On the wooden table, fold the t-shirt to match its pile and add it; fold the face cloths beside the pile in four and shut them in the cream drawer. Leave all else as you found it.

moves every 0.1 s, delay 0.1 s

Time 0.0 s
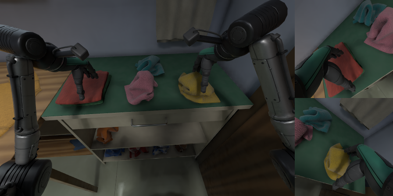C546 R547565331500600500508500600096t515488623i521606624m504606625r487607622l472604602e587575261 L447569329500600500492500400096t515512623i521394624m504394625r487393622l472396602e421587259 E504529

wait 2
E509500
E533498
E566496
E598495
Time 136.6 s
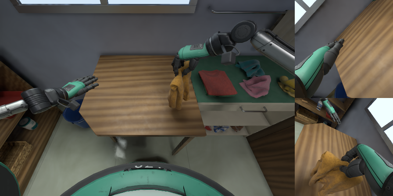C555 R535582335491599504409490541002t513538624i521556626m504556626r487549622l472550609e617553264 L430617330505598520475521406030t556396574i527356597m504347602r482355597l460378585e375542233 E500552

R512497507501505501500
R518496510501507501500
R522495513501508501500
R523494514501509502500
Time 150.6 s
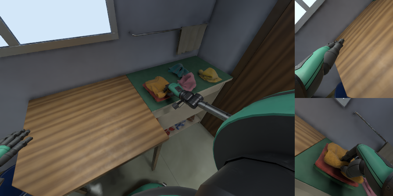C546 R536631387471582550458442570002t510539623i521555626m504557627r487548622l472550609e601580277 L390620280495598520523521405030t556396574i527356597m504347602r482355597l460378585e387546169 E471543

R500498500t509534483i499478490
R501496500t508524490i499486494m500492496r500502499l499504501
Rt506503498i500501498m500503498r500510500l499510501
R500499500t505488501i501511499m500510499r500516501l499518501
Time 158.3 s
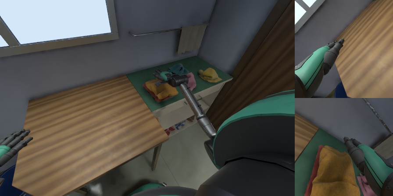C546 R528624399490594534473465590030t555604574i527644597m504653602r483642601l461621588e568598282 L390620280494598520523521405030t556396574i527356597m504347602r482355597l460378585e387546169 E471543

R498522503505500501500
R498523503505500502500
R498523504505500502500
R499523503505500501500
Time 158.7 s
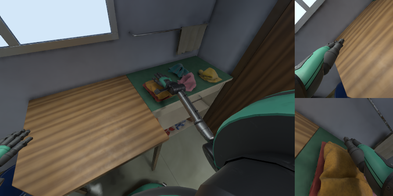C546 R527634401488591540474458587030t555604574i527644597m504653602r483642601l461620588e566599280 L390620280494598520523521405030t556396574i527356597m504347602r482355597l460378585e387546169 E471543

R499521503505500501500
R499517503504500501500
R499512502503500501500
hold
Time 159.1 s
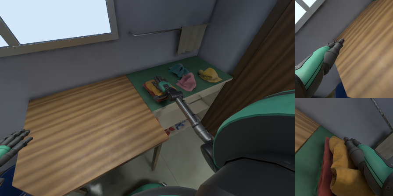C546 R526642402486588546475452584030t555604574i527644597m504653602r483642601l461620588e565600280 L390620280494598520523521405030t556396574i527356597m504347602r482355597l460378585e387546169 E471543

R500502500
hold
hold
R500499500
hold
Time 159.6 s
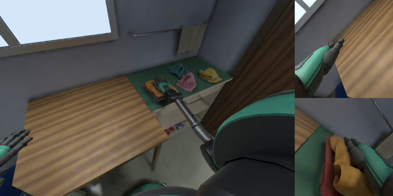C546 R526643402486587547475451584030t555604574i527644597m504653602r483642601l461621588e564600280 L389620280494598520523521405030t556396574i527356597m504347602r482355597l460378585e387546169 E471543

hold
R500502500
R500504500
R500505500
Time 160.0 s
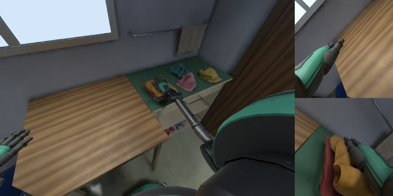C546 R526643402486587547475451584030t555604574i527644597m504653602r483642601l461621588e564600280 L390620280494598520523521405030t556396574i527356597m504347602r482355597l460378585e387546169 E471543

R500505500
R500506500
R500507500r499503496l500502496
R500506500r499503495l500500499
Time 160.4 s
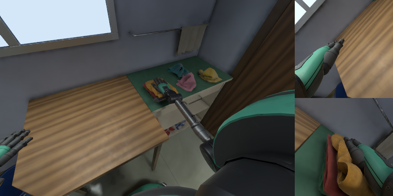C546 R526646402486587547475451583030t555604574i527644597m504653602r483643601l460621588e564600281 L390620280494598520523521405030t556396574i527356597m504347602r482355597l460378585e387546169 E471543

R500506500r499504495l499503495
R500505500t501500500r499504494l500500498
R500505500r499504494l499504493
R500505500r500503494l499501497
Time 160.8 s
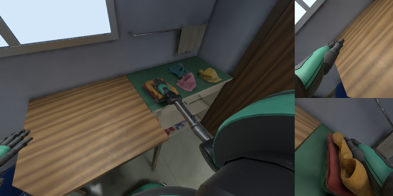C546 R526647403486587547475451583029t555604574i527644597m504653602r482645598l461622587e564599281 L390620280494598520523521405030t556396574i527356597m504347602r482355597l460378585e387546169 E471543

R500505500r500503494l499503493
R500505500r500504492
Rr499503493l499503492
R500505500r500499501l499502496
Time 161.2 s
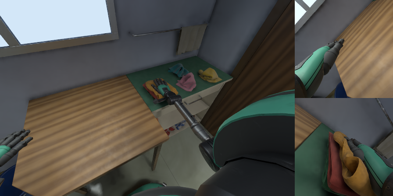C546 R526648403486587547475451583029t556604574i527644597m504653602r482648593l460624583e563599282 L390620280495598520523521405030t556396574i527356597m504347602r482355597l460378585e387546169 E471543

Rt500500501r500495508l499501497
R501505500r501494509l500499504
R501506500r500497504l501498505
R501506500t501499501r500499502l501498505
